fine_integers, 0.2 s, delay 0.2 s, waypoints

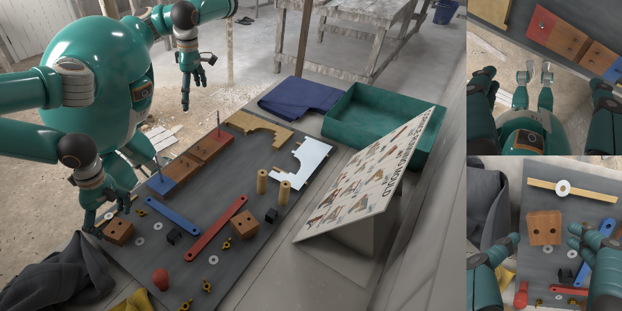R 281 -481 78, -1 0 -100, 17 98 0, 66, tips 0 -43 145, 12 40 147, -12 40 147. L 366 -63 209, 0 0 -100, 0 -100 0, 126, tips 0 75 145, 12 -74 147, -12 -74 147. Base. Camera 689 -826 686, -19 72 -67, 97 24 -2
28052,-48135,7791,-2736,-31218,45,6624,0,-4297,14548,1151,4037,14673,-1152,4037,14673,36644,-6269,20933,31414,0,-13,12610,0,7514,14545,1152,-7403,14656,-1151,-7403,14656,0,0,0

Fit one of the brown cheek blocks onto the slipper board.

28256,-48203,6767,-2813,-31184,174,6744,0,-4276,14535,1152,4199,14677,-1151,4199,14676,36621,-6269,20936,31411,-1,-17,12610,0,7514,14545,1151,-7403,14656,-1151,-7403,14656,0,0,0
